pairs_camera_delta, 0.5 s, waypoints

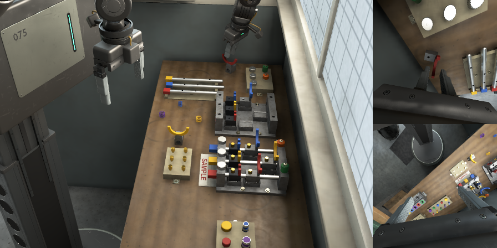R -144 -87 992, 0 78 63, 53 -54 65, 110. L 173 -283 1730, -18 67 72, -64 48 -60, 26. Base. Camera 964, 0 -78 -63

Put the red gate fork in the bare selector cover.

R: position x=+1 y=+0 z=+0 | L: position x=+0 y=+37 z=+29 rotation rx=+0.5 ry=+0.0 rz=-0.1 grip=-1 | base forward=+0 left=+0 turn_left=+0.0
